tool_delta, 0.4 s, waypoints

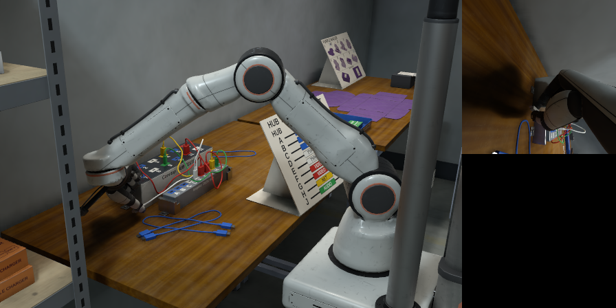R -258 644 1283, 46 78 41, -57 -9 82, 0, tips 21 53 176, 23 78 178, 9 64 90, -15 60 80, -31 59 73. Base. Camera 1560, 0 36 93, 100 -1 0

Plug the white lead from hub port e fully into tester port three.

R469520463495525487500t502516495i503484494m500500500r500501500l501500500 B500500500
